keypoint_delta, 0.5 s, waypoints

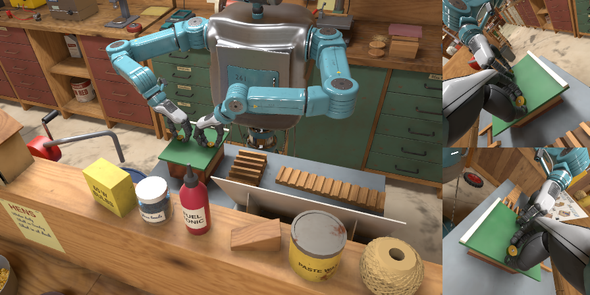R -186 716 925, 0 100 0, 83 0 -56, 28, tips 15 25 124, 24 68 125, 6 68 125. L -80 716 877, 1 100 -1, 95 -1 -32, 23, tips 17 -29 123, 24 -67 125, 6 -66 124. Base. Camera 835, -4 64 77, 100 6 0

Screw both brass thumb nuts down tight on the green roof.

R500502500503500484497500515t500503501i500492501m500492500 L501502501496501513501500489t498502501i500507501m500506501 B500500500
